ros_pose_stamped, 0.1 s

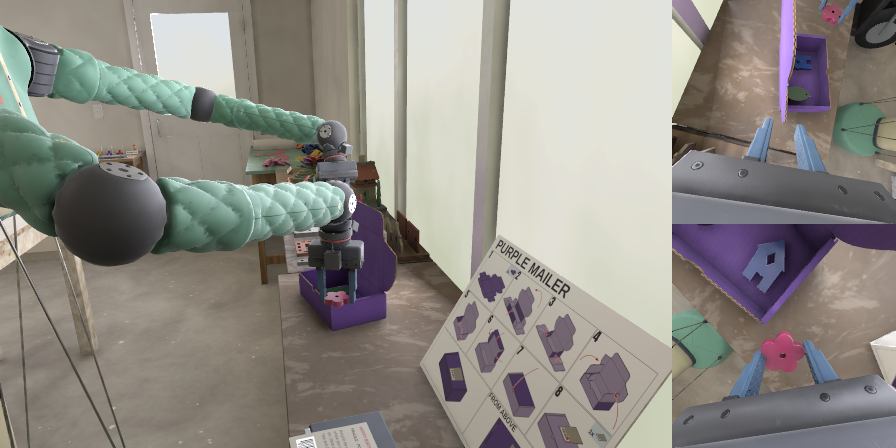R 803 -46 108, 0 0 -100, 97 -24 0, 53. L 831 314 216, 7 -50 -86, -99 -16 1, 31. Base. Camera 779 -999 560, 3 96 -29, 100 -4 -4
right_pose: {position: {x: 0.8035, y: -0.0463, z: 0.1082}, orientation: {x: 0.788, y: 0.616, z: -0.003, w: 0.001}}
right_gripper: {position: 0.0530}
left_pose: {position: {x: 0.8313, y: 0.3137, z: 0.2158}, orientation: {x: 0.735, y: -0.626, z: 0.193, w: 0.174}}
left_gripper: {position: 0.0310}
base: {forward: 0.0000, left: 0.0000, turn_left: 0.000}

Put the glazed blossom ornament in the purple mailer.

right_pose: {position: {x: 0.8014, y: 0.0043, z: 0.1090}, orientation: {x: 0.780, y: 0.626, z: 0.001, w: 0.001}}
right_gripper: {position: 0.0413}
left_pose: {position: {x: 0.8312, y: 0.3134, z: 0.2163}, orientation: {x: 0.735, y: -0.626, z: 0.193, w: 0.174}}
base: {forward: 0.0000, left: 0.0001, turn_left: 0.000}
